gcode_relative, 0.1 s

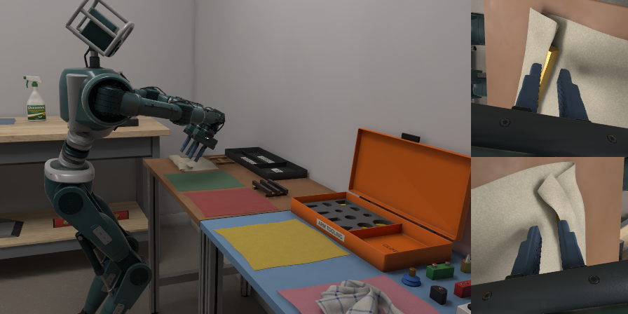R 451 79 44, -50 1 -86, -86 1 50, 21. L 450 208 46, -56 1 -83, 83 -2 -56, 21. Base. Camera -182 -1872 526, 38 90 -23, 92 -39 3

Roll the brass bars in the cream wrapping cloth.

T1 G91 G1 X4.3 Y-0.2 Z3.0 A-0.1 B-2.0 C-0.2 S24.1
T2 G91 G1 X4.5 Y0.3 Z3.0 A-0.1 B-2.3 C0.0 S23.5
